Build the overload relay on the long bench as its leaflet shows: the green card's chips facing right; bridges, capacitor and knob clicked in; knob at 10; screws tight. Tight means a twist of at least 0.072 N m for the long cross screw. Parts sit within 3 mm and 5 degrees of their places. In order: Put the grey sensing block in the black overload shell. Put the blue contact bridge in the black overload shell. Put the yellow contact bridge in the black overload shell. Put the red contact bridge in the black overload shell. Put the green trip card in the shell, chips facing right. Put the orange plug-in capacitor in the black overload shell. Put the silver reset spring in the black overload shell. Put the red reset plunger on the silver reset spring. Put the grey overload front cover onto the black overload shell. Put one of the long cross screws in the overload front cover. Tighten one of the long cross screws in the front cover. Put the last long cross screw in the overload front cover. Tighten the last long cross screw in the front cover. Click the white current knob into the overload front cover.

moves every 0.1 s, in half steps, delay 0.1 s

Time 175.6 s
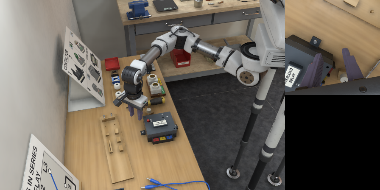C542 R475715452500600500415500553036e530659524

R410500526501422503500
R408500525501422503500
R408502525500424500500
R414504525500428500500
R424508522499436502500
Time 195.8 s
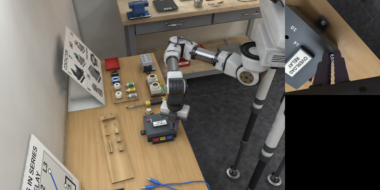C542 R520719437500600500594500465008e530672526

R502500501500618500500
R502500501501618498500
R502500501501618498500
R503500499500618500500
R503500499500620500500
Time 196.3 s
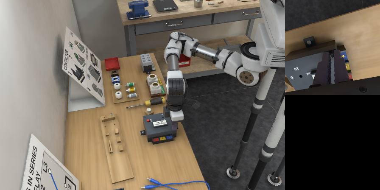C542 R519719437500600500504500400008e531666526

R503500499500620500500e503484503
R503500499500618500500
R503500499500618500500
R503500499498618499500
R503500499498618499500
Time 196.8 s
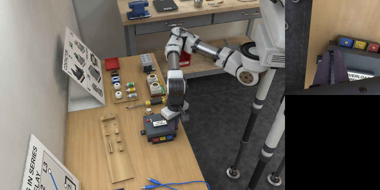C542 R519719437500600501413500451008e532660526

R503500499500618500500
R503500499500620500500
R503500499500620500500
R503502499500618500500e506474496
R503502499500618500500
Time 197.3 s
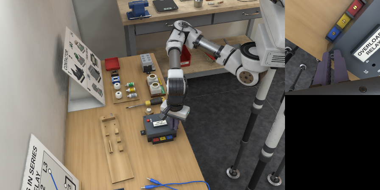C542 R519719437500600500417500555008e534652526

R503502499500618500500
R503502499500618500500e503490499
R503502499500618500500e497506501
R503502499498618499500
R503502499498618499500e498508499
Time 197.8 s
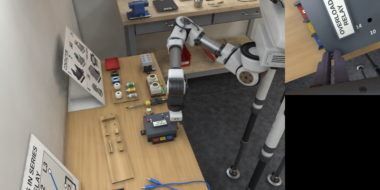C542 R519719437499600500499500600008e535647525

R503502499501620498500e497510503
R503502499501620498500
R503502499500610500510
R503502499500570500506
hold
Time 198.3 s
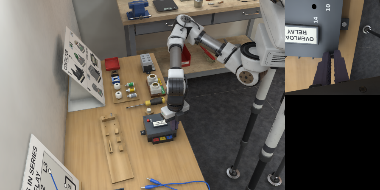C542 R519719437499600500592501539008e536644524

hold
R500500500500492500500
R500500500500452500500
R499500502500408500500e491536508
R498500499500386500500
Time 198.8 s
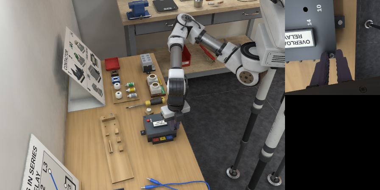C542 R520719437500600500594500533014e535644524

R500500500500382500500
R500498500500380500500
R500500500500380500500
R498500499500382500500
R500500500500382500500
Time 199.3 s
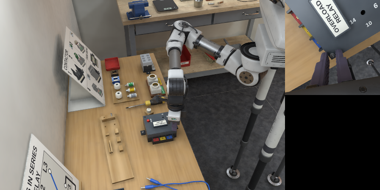C542 R520719437500600500507500600014e533653526

R500500500500380500500
R500500500500380500500e493534502
R500500500500382500500
R500500500500382500500
R500500500500382500500
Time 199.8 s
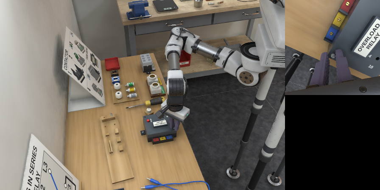C542 R520719437500600500415500552014e532661526

R500500500500382500500
R499500502500380500500
R500500500500380500500
R500500500500382500500
R500500500500382500500
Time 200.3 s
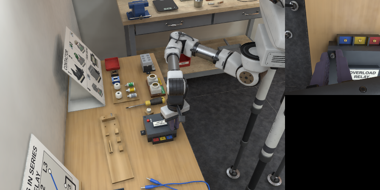C542 R520719437500600500415500448014e531667526

R500500500500382500500
R500500500500380500500
R500500500500380500500e497522497
R500500500500382500500
R500502500500382500500
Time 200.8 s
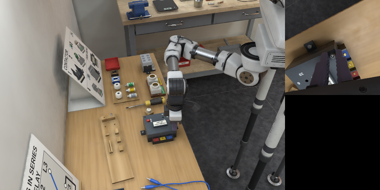C542 R520719437500600500507500400014e530672526

R500502500500382500500e501488498
R500500500500380500500e502478501
R500498500500388500486
R500500500500430500500
R500500500500474500500
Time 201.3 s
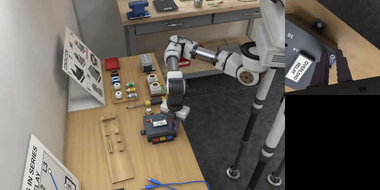C542 R520719437500600500591500459014e530671526

R500500500
hold
hold
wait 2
R500500500500550500500
R500500500500598500500
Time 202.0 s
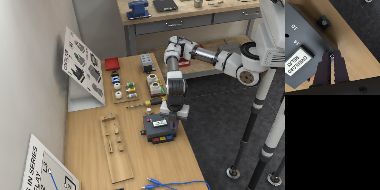C542 R520719437500600500595500469008e530672526

R500500500500616500500
R500500500500618500500
R500500500500620500500
R501500498500620500500
R501500498500618500500e502484501
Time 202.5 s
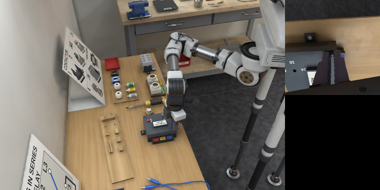C542 R520719437500600500525500403008e531667527

R503500499500618500500
R502500501500618500500
R502500501500618500500
R503500499500620500500
R503500499500620500500
